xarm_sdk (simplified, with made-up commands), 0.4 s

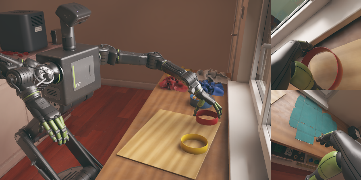R 301 -411 236, 0 0 -100, 100 0 0, 96, tips 15 -12 123, 21 106 124, 4 106 125, -13 107 122, -28 104 102. L 648 317 62, 2 0 -100, -96 -30 -2, 96, tips 16 14 121, 21 -111 121, 4 -111 123, -13 -106 122, -28 -104 102. Base. Camera 949 -957 728, -46 80 -38, 87 50 -1
right.set_servo_cartesian([301.0, -411.5, 235.8, -179.9, -0.1, 90.0])
right.set_gripper_position(850)
right.move_thumb(14.9, -12.0, 123.1)
right.move_index(21.1, 105.6, 124.2)
right.move_middle(3.9, 106.3, 125.3)
right.move_ring(-12.5, 106.7, 121.6)
right.move_little(-28.2, 104.3, 102.2)
left.set_servo_cartesian([647.5, 316.9, 62.3, -179.0, -0.5, -72.8])
left.set_gripper_position(850)
left.move_thumb(15.5, 14.4, 121.5)
left.move_index(21.3, -110.8, 121.1)
left.move_middle(4.1, -110.6, 122.7)
left.move_ring(-12.7, -106.3, 121.6)
left.move_little(-28.4, -104.2, 102.1)
base.move(0.0, 0.0, 0.0)

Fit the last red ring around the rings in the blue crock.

right.set_servo_cartesian([300.7, -411.6, 235.4, -180.0, -0.1, 90.0])
left.set_servo_cartesian([623.2, 373.8, 104.7, -178.9, -0.3, -70.0])
left.set_gripper_position(843)
left.move_thumb(15.0, 7.7, 122.8)
left.move_index(21.1, -102.9, 123.6)
left.move_middle(4.1, -106.0, 123.7)
left.move_ring(-12.7, -104.9, 121.7)
left.move_little(-28.3, -103.8, 103.0)
base.move(-0.1, 0.0, 0.0)
